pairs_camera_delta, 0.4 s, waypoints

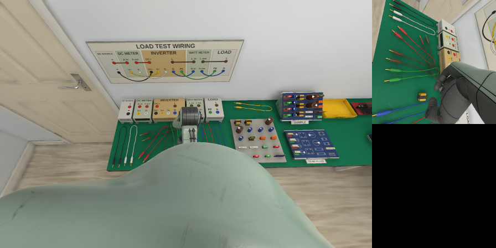R 12 48 799, 42 47 78, -71 -37 61, 10, tips 22 35 129, 24 77 131, 8 52 90, -14 48 79. Base. Head 15 61. Camera 888, 0 -48 -88

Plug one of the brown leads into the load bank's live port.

position x=-150 y=+11 z=+28 rotation rx=-13.0 ry=-5.3 rz=+9.1 grip=-1 thumb thumb_x=+0 thumb_y=+0 thumb_z=+0 index index_x=+0 index_y=+0 index_z=+0 middle middle_x=+0 middle_y=+1 middle_z=+0 ring ring_x=+0 ring_y=+0 ring_z=+0 | base forward=+0 left=+0 turn_left=+0.0 | head pan=+0.1 tilt=+0.0
